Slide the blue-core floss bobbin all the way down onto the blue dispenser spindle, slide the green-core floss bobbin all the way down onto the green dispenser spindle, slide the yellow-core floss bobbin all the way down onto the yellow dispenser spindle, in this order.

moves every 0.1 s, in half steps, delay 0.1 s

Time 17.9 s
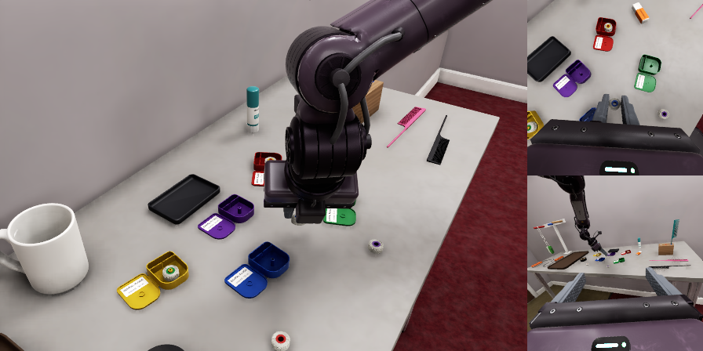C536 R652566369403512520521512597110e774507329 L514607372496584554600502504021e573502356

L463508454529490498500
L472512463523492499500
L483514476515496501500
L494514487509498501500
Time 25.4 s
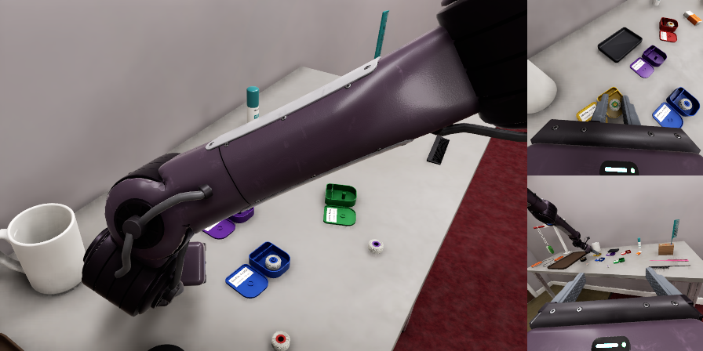C536 R652566369403513520521512597110e774507329 L470616356496573569600500506024e540519311

Le503504501
hold
hold
hold
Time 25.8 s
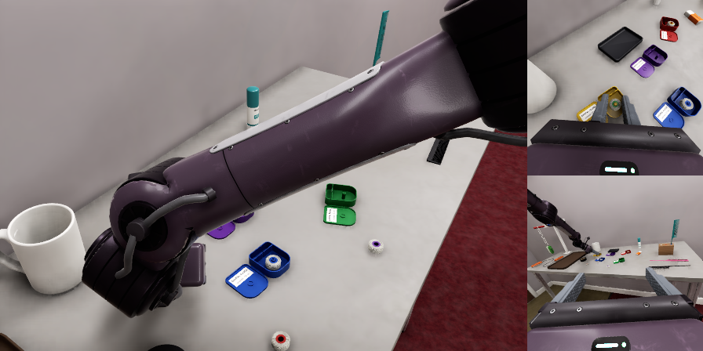C536 R652566369403513520521512597110e774507329 L470616356495572569600500506024e540520311

L504498499500500500495
hold
hold
hold
hold
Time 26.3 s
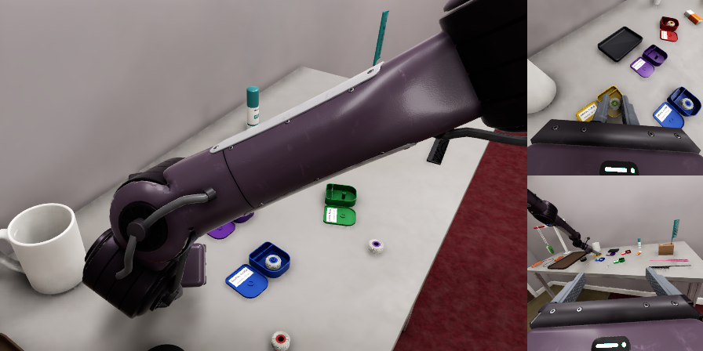C536 R652566369403513520521512597110e774507329 L470617356496573569600500506021e540520311

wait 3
L501492497
L501486497
L502480499
L504474501
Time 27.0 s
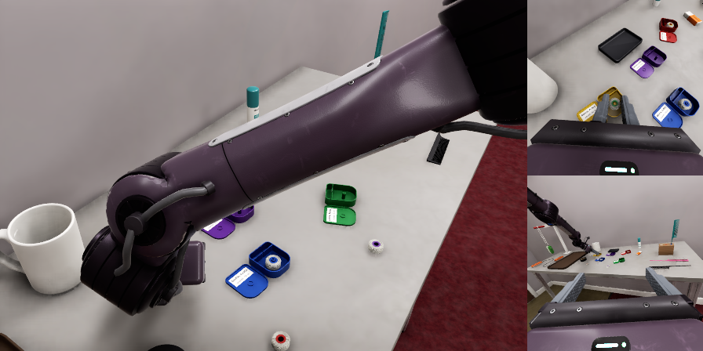C536 R652566368403513520521512597110e774507329 L470615356496573569600500506021e541520312

L518474509500496500500
L534478520500492500500
L557480535500486500500
L573482547500480500500
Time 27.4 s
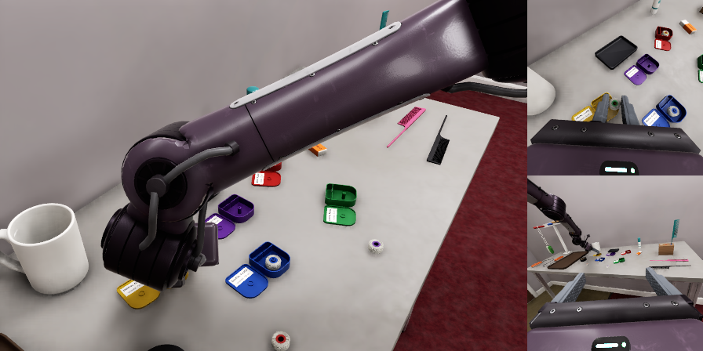C536 R652566368403513520521512597110e774507329 L474610359492572568599500511021e546519325

L587484555500478500500
L589486556500476500500
L592490557500476500500
L592492557499476498500
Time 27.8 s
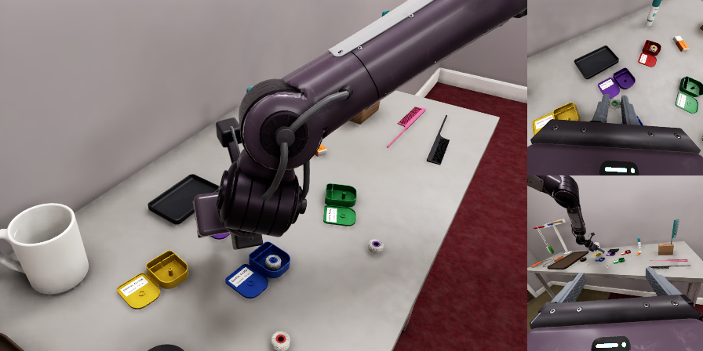C536 R652566369403512520521512597110e774507329 L495607373479572566595500530021e568507352

L592496557499476498500e575432557
L592498557499474498500e585444545
L591500555500474500500e591456532
L591502555500476500500e594468521
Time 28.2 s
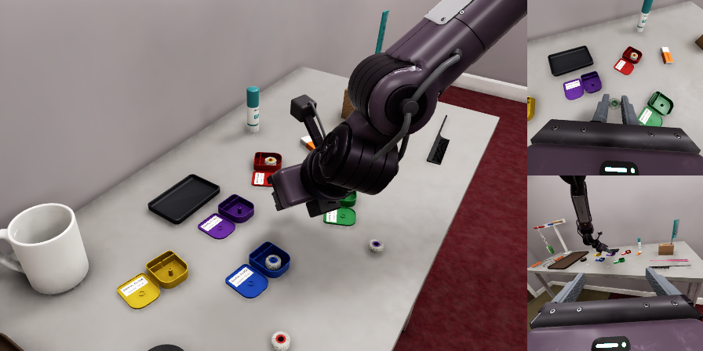C536 R652566369403512520521512597110e774507329 L515607386467573560588500548021e586495362

L588506554500476500500e582478512
L581508550501476502500e573486504
L562512540501482502500e558504497
L541516528500488500500e544514493
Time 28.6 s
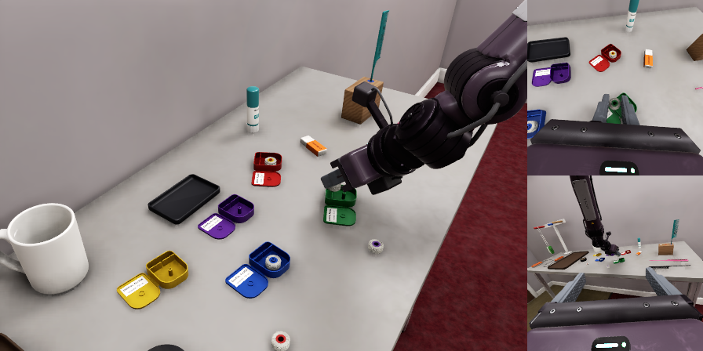C536 R652566369403512520521512597110e774507329 L533609397458573554579500562021e603492363

L521516512500494500500
L505512502
L499508496
L497504497
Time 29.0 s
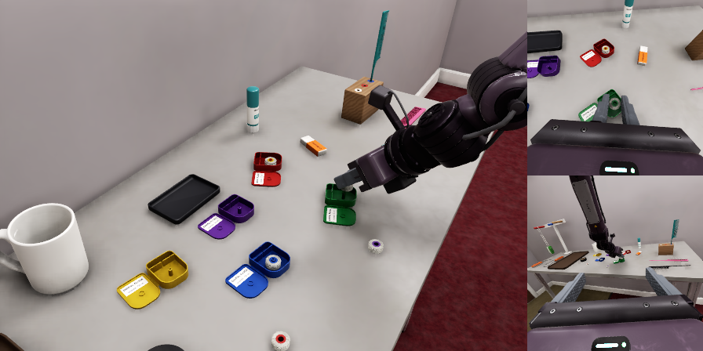C536 R652566369403512520521512597110e774507329 L536612399456573553577500564021e605494363

hold
hold
hold
hold
L499500498
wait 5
L497500497
hold
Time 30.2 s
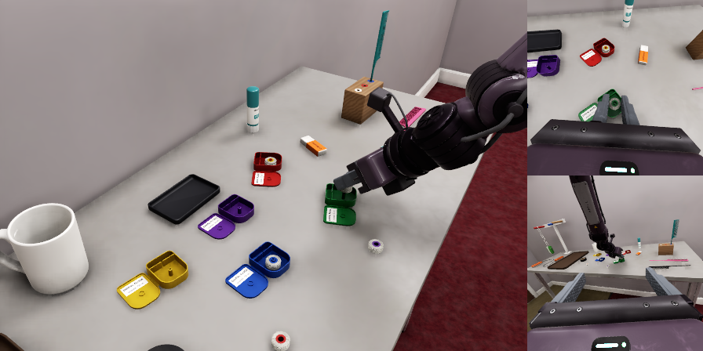C536 R652566369403512520521512597110e774507329 L536612399456573553577500564021e605494363

hold
hold
L497500499
L497502497
L499504496
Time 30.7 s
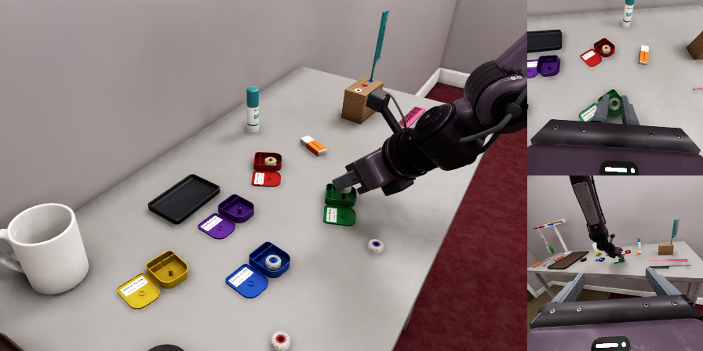C536 R652566369403512520521512597110e774507329 L535612399456573553577500564021e605495363

L499504496
L499506496
L497508499
L497508499
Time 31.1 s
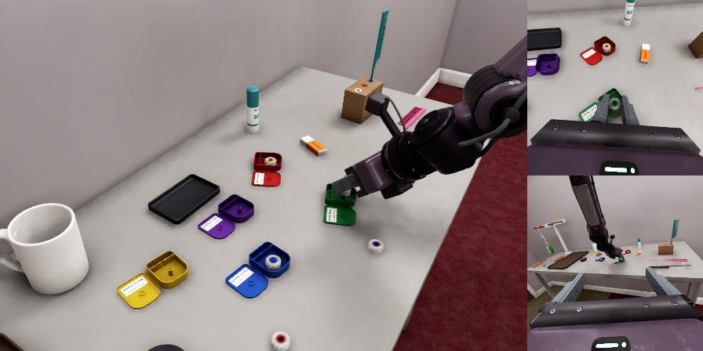C536 R652566369403512520521512597110e774507329 L535614399456573553577500564021e604496362

L499508498
L499508498
L499508498
L499506498
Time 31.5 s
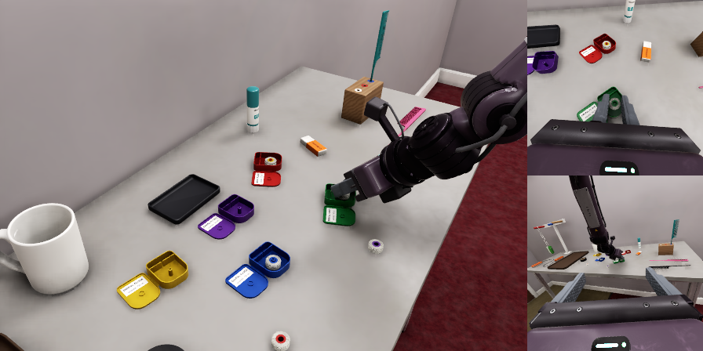C536 R652566369403512520521512597110e774507329 L535616399456573553577500564021e604497362

L499504498
hold
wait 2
L499500498500500500503
hold
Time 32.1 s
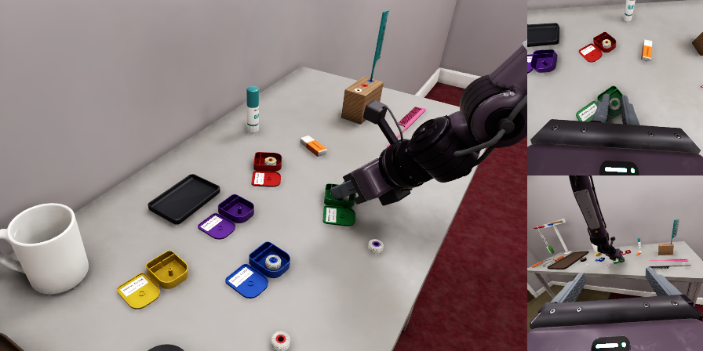C536 R652566369403512520521512597110e774507329 L535617399456573553577500564021e603498362

hold
hold
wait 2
L499494498
L499490498
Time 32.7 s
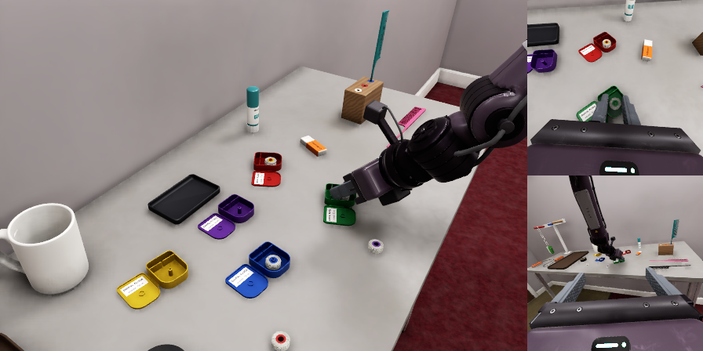C536 R652566369403512520521512597110e774507329 L535617399456573553577500564024e603498362

L499484498
L497478499
L486476509500498500500
L471476521
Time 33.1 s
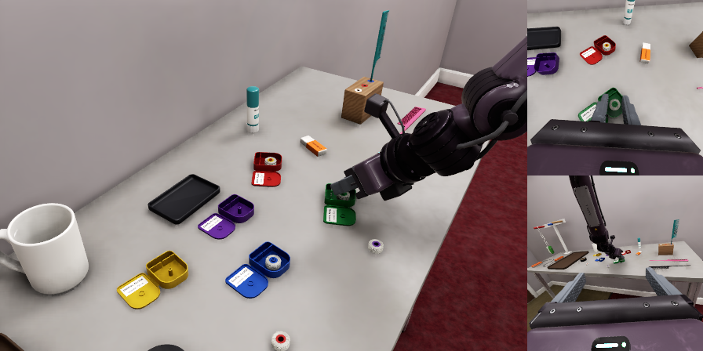C536 R652566369403512520521512597110e774507329 L535613399456573553577500564024e604496362

L452480538502496499500
L435484550502494499500
L424488556500492500500e460524495
L423492558500492500500e464542487
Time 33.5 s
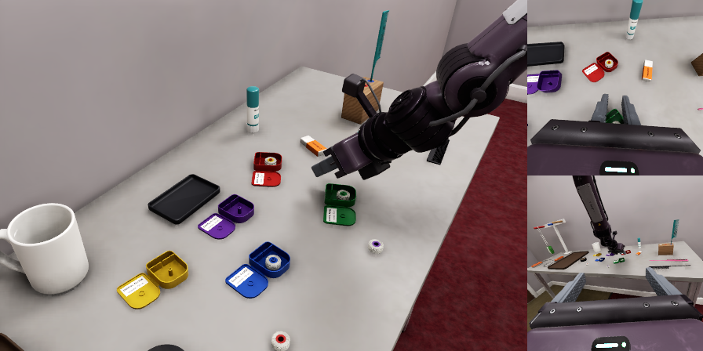C536 R652566369403512520521512597110e774507329 L525609407454572552575500566024e599495363

L427498557502494499500e457550479
L433502553500494500500e447554476
L448510539500494500500e449550473
L467516526e452542472
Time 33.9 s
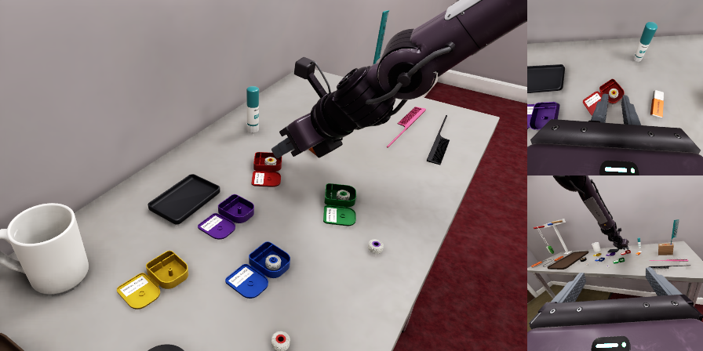C536 R652566369403512520521512597110e774507329 L507609421451572549571500570024e587507358

L484514510e466528480
L496510501
L501506497
L501502497
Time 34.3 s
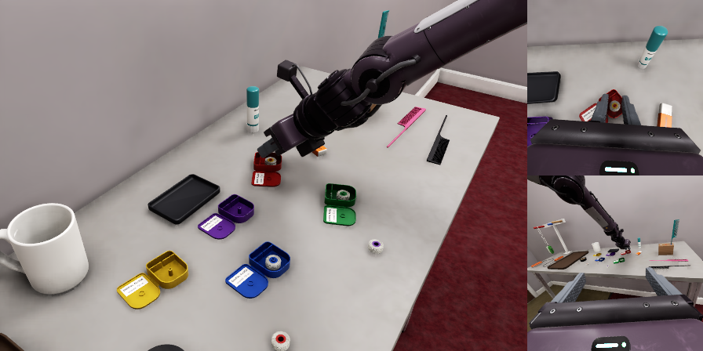C536 R652566369403512520521512597110e774507329 L504613424451572549570500571024e583511355

hold
hold
hold
hold
hold
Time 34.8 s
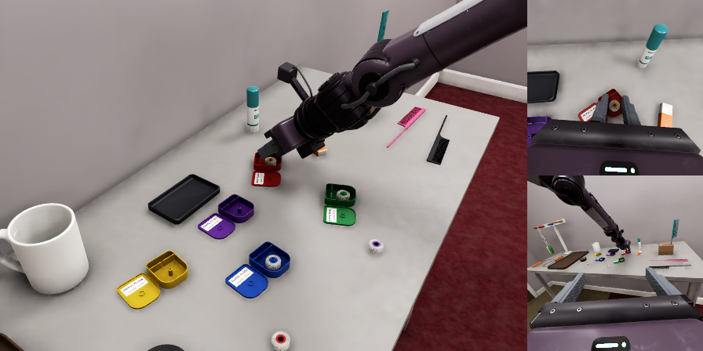C536 R652566369403512520521512597110e774507329 L504613424451572549570500571024e582512355

L501498497
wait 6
L501500497
L501502497
L499504498
L499506498
L501508497
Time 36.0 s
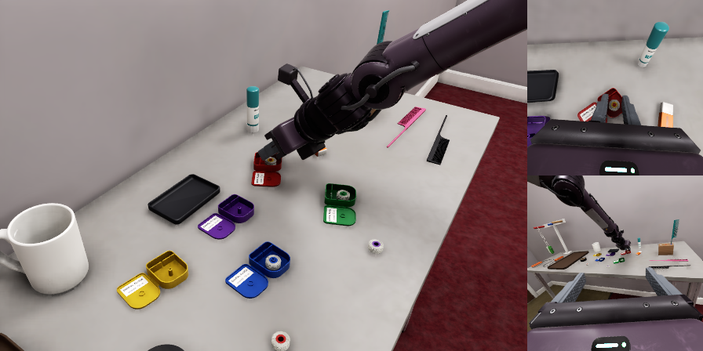C536 R652566369403512520521512597110e774507329 L504614424451572549570500571024e581513354

L501510497
L499508496
hold
L499502498
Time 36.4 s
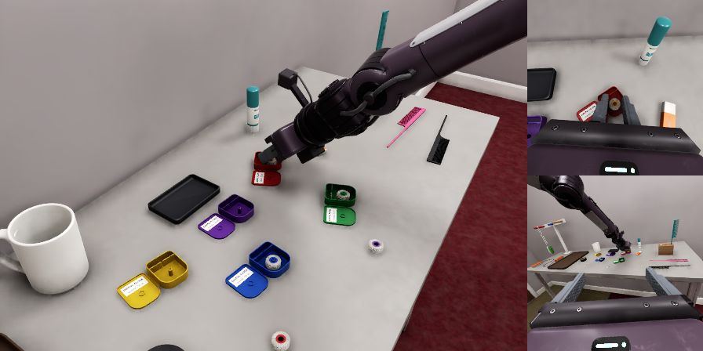C536 R652566368403512520521512597110e774507329 L504616424451572549570500571024e580514352

hold
hold
L501500496500500500494
hold
hold
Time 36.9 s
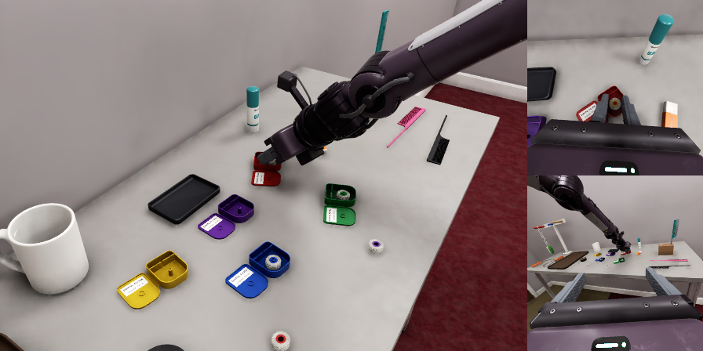C536 R652566369403512520521512597110e774507329 L504617424451572549570500571024e580515352

hold
hold
hold
L501492497
L501486497
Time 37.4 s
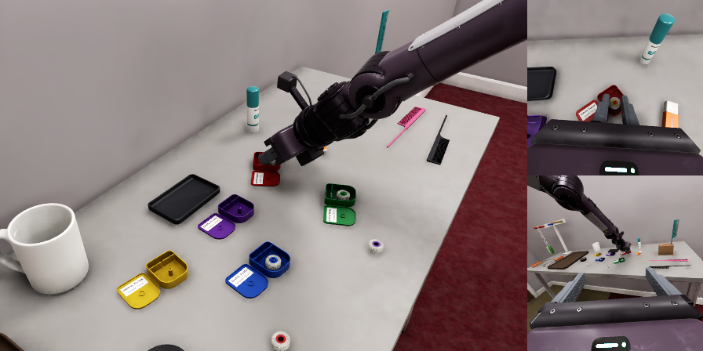C536 R652566369403512520521512597110e774507329 L504617423451572549570500571021e580515352

L500478500
L499474496500498500500
L492474482500494500500
L484476465500490500500
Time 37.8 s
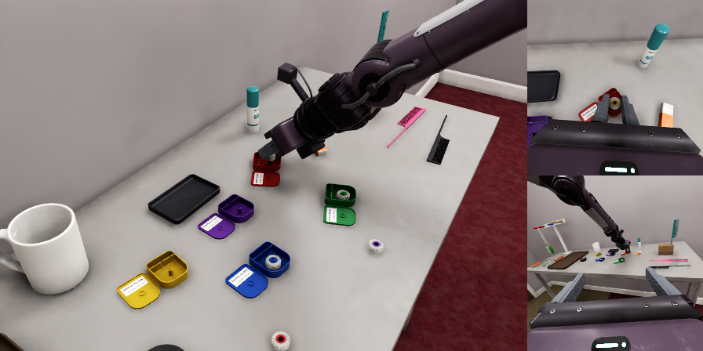C536 R652566369403512520521512597110e774507329 L504612423451572549570500572021e583512355

L469480441500484500500
L460482421500478500500
L452486409500472500500
L452490404500472500500e503498501
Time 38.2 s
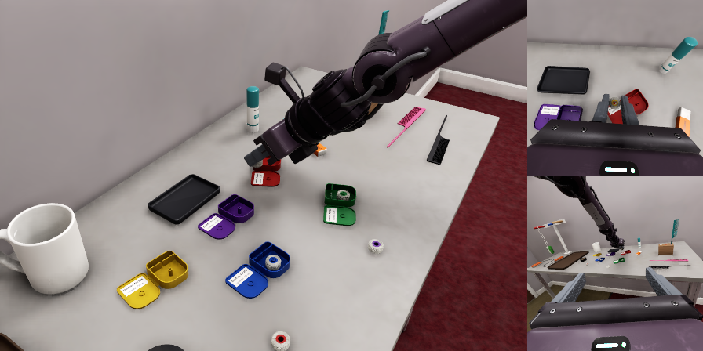C536 R652566369403512520521512597110e774507329 L497608409444572541559500581021e586507358

L450490403500472500500e499502498
L452492404500472500500
L448494406501470502500
L450498403498472501500
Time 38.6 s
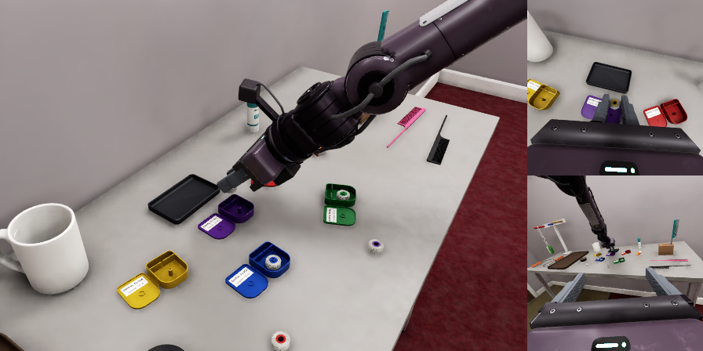C536 R652566369403512520521512597110e774507329 L486607388437572528540499592021e586506358

L452502402498472501500
L452502404500472500500e476516487
L455506406500472500500e475522483
L458508415500474500500
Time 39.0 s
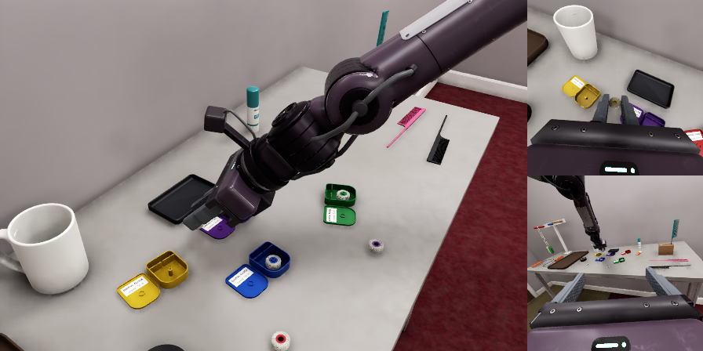C536 R652566369403512520521512597110e774507329 L475607367432572514520500598021e581507356

L466512433500480500500
L478516455500488500500
L490514478500494500500
L500508494
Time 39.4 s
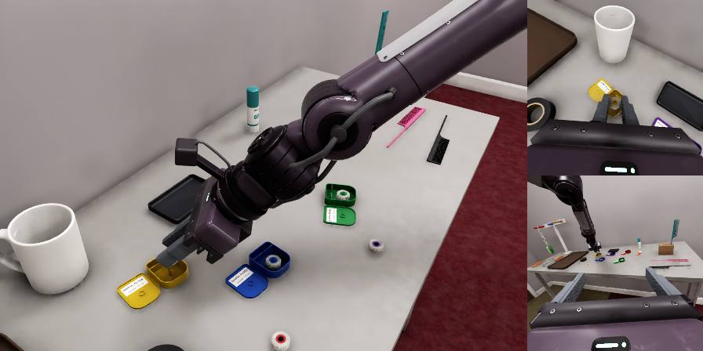C536 R652566368403513520521512597110e774507329 L468611354431572505506500600021e574511352

L501506497
hold
L501500497
hold
hold
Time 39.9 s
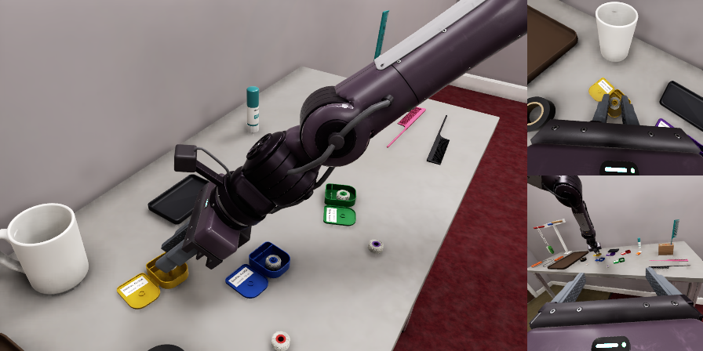C536 R652566369403512520521512597110e774507329 L469612354431572504506500600021e574512352

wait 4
L501502497
L501506497
L501508497
L500506500
